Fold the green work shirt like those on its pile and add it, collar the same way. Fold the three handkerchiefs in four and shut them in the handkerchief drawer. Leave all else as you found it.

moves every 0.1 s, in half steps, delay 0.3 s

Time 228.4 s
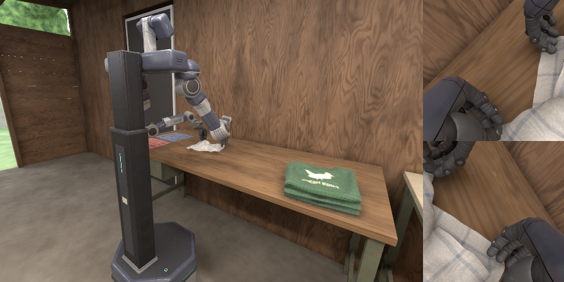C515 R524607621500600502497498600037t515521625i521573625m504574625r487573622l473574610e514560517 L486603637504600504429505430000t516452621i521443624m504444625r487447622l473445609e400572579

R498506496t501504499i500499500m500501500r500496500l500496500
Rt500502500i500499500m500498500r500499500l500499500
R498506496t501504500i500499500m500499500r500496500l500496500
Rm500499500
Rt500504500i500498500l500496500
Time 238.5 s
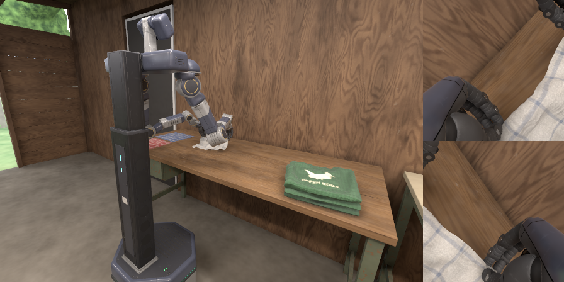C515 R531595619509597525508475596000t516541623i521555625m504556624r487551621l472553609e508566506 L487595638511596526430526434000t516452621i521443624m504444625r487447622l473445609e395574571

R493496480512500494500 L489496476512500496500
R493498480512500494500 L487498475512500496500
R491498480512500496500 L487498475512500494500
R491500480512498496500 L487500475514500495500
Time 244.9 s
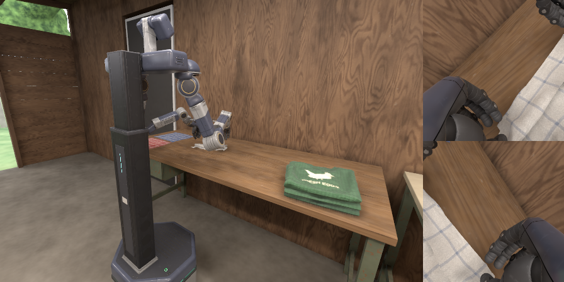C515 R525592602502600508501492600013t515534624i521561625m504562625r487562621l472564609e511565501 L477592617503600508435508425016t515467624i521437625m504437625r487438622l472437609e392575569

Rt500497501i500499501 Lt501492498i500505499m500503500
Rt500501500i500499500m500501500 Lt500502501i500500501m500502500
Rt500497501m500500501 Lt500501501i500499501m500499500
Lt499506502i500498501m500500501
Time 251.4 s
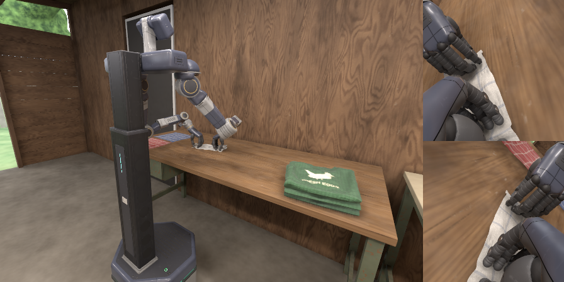C515 R515607591498600501407498535012t515530625i521555626m504559625r487559622l472560610e523554512 L477607606502600500406502535016t515473625i521444625m504441625r487441622l473438609e392574575

R494508500t501507500m500495500r500495500l500494500 L502508498498502498500t501491499i500505499m500505500r500506500l500506500
R494508500t501503499i500495499m500494500r500494500l500495500 L502508496t501490499i500505499m500506500r500506500l500506500
R494508500m500494500r500494500 L502508496t501490499m500506500r500505500l500506500
R494508500t501507498m500499499 L502508496
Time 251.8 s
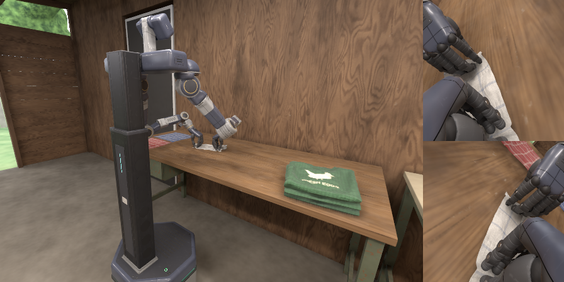C515 R515607591498600501407498535002t514534625i521549625m504553626r487553622l472552610e523555512 L477607606502600500406502535005t514468625i521450625m504447626r487448622l472445610e392574575

Rt501511497i499497499m500500498 L502508496t501494499i500501500m500501500
R496506500t501512498 Lt501488497i499504499m500503499
R494506500t501509498 L502510496t501486496i499506498m500504498
hold
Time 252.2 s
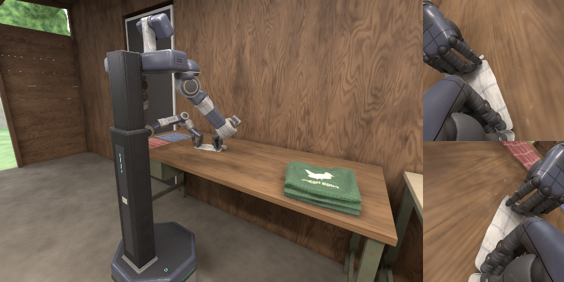C515 R514608592498600501406498535000t515539624i521548625m504550624r487547622l472549610e522555512 L478607606503600500407503535000t514466626i521451625m504451626r487453622l472451610e393574575

R494506500
L502510496
hold
R494506500
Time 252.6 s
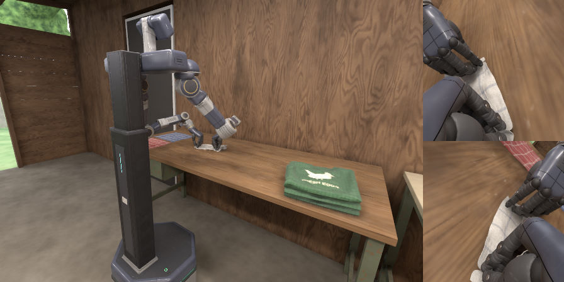C515 R513608592498600501406498535000t514540624i521548625m504550624r487547622l472549610e522555512 L478607605503600500407503535000t514465626i521452625m503452626r487453622l472451610e393574576

L502510496
hold
R496506500 L502508496
R494506500e504496502
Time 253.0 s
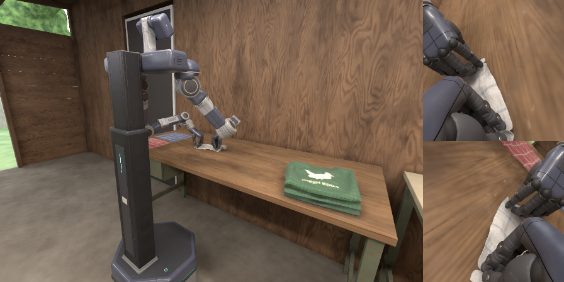C515 R513608592498600501406498535000t514540624i521548625m504550624r487547622l472549610e522555512 L479607605503600500407503535000t514465626i521452625m503453625r487453622l472451610e393574576

L502510496
hold
hold
hold
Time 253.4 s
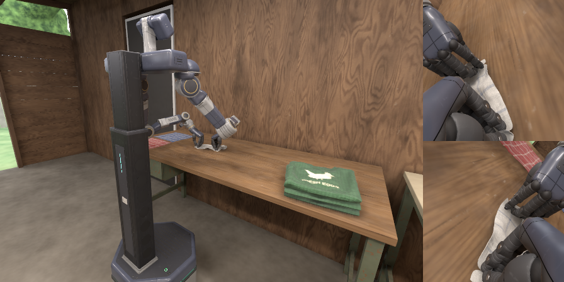C515 R513608592498600501407498535000t514540624i521548625m504550624r487547622l472549610e523554512 L479607605503600500407503536000t514465626i521452625m503453625r487453622l472451610e393574576

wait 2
R496504498t502510497i499494498m501498500 L498508496t502483494i499507497
R496502498t502511496i499493497 L498504496t502482494m501504498
R498498498 L500502496i499507497
R498496498m500498499 L500498498
R498490498t503512496 L498492498e496498510
R498484498 L498486498
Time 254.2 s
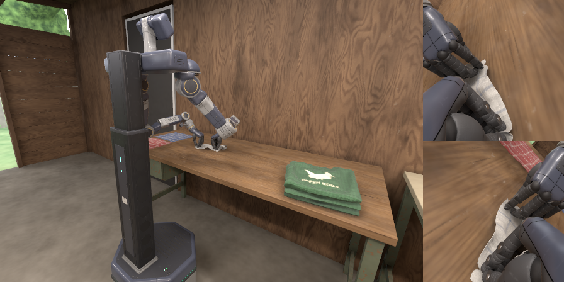C515 R512608592498600501407497535000t514540624i521547624m504550625r487547622l472549610e523554512 L479607605503600499407503536000t514465626i521453625m504453625r487453622l472451610e393574576

R498478498 L498480498
R498476498m500498499 L498476498
R500474500 L498474500
R500472500 L498472500
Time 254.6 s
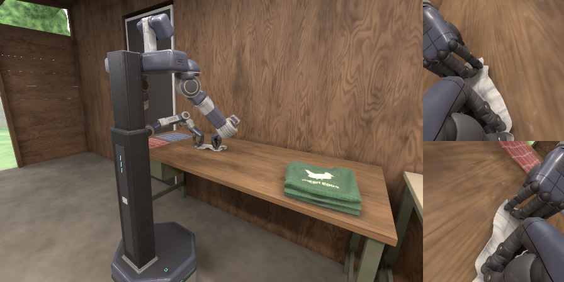C515 R512604592498600501407497535000t512541624i521546624m504550625r487547622l472549610e523554512 L479605605503600499407503536000t514465626i521453625m504452626r487453622l472451610e393573577

R498468498i500498499r500504500l500504500 L498468498
R498468498 L498468498
R498480498t503508498i500500499m500499500 L498480498
Rt503503499i500502500m500499500
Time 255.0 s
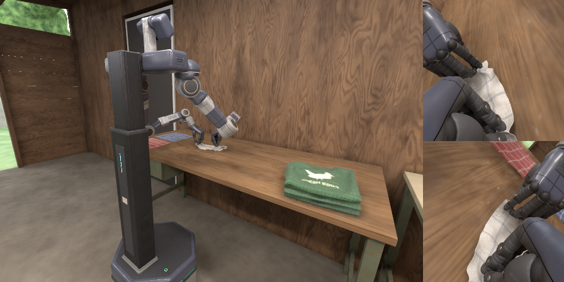C515 R512599592498600501407497535000t512541624i521546624m504550625r487547622l472549610e524553511 L479599605503600499407503536000t514465626i521453625m504452626r487453622l472451610e393573579

Ri500503501m500499500
Rt502503499
hold
hold
Rt502503499i501503501m500501500
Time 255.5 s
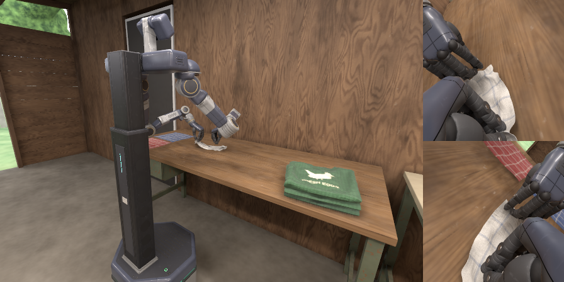C515 R512596592498600501407497535000t513540624i521548625m504550625r487551622l472553610e525552512 L479596605503600499407503536000t514465626i521453625m504452626r487453622l472451610e394573580

R498502500500498500500t502502500r500501500l500501500
R498502500500496498500t501494500i501506500m500508500r500508500l500505500
R498502498t501495500i501509500m500506500r500506500l500505500
R498504498498498500500t501493500i500511500m500509500r500508500l500507500
R498504498498498500500t501497500i499507500m500504500r500503500
R498502498500496498500t501494500i499508500m500507500r500507500l500507500
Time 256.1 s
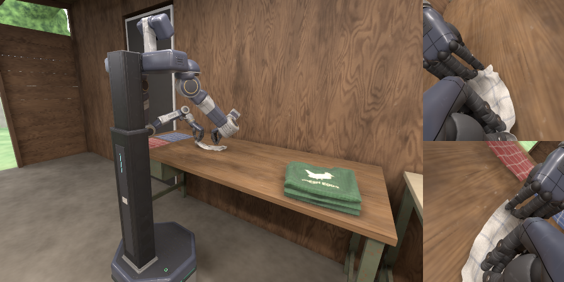C515 R512597592498600501406498534005t514536624i522555625m504556625r487557622l472558610e525552512 L479596605503600499407503536000t514465626i521453625m504452626r487453622l472451610e394573580

R498502498t501498500i499502500m500502500r500502500l500503500
R498504498500498500500t500494500i500506500m500506500r500506500l500507500
R498504498500496500500t500499500i500501500m500501500r500502500l500502500
R496502498t500494500i500506500m500506500r500506500l500506500
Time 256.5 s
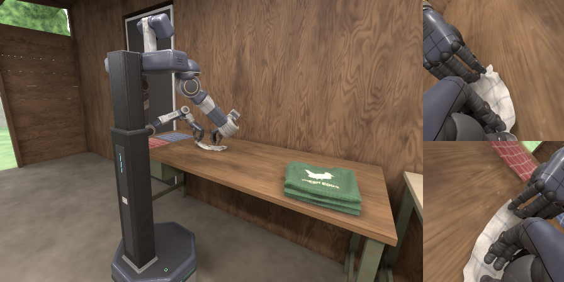C515 R512598592499600500405499532017t515531624i521563625m504563625r487563622l472564610e525552513 L479596605503600499407503536000t514465626i521453625m504452626r487453622l472451610e394573580

R498502498500498498500t500499500i500501500m500502500r500502500l500501500
R498504498500498498500t500493500i500506500m500506500r501506500l500507500
R498504498500496498500t500498500i500501500m500502500r501501500l500502499
Rt500493500i500506500m500506500r500506500l500507499
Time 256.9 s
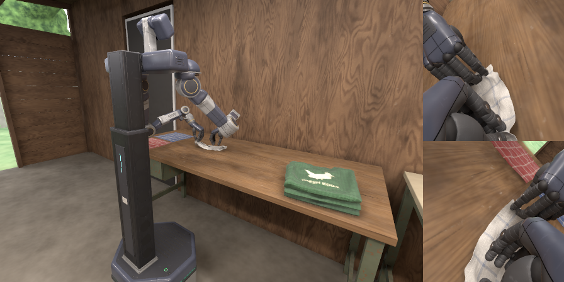C515 R512598592499600500405499530026t515527624i521567625m504567625r487568622l472569610e525552513 L479596605503600499407503536000t514465626i521453625m504452626r487453622l472451610e394573580

R498502498500498500500
R498502498500498500500
hold
hold
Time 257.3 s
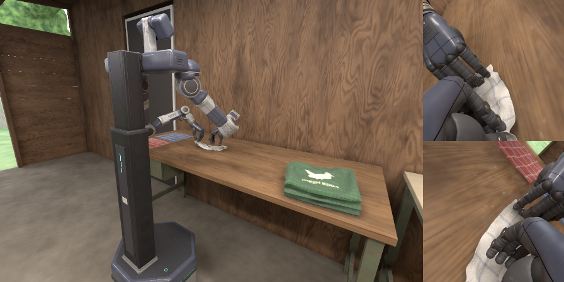C515 R512599592500600500404500528037t515521624i521573625m504573625r487573622l472576609e525552513 L479596605503600499407503536000t514465626i521453625m504452626r487453622l472451610e394573580

hold
R500510498
R500520498
R498524500
R498522500
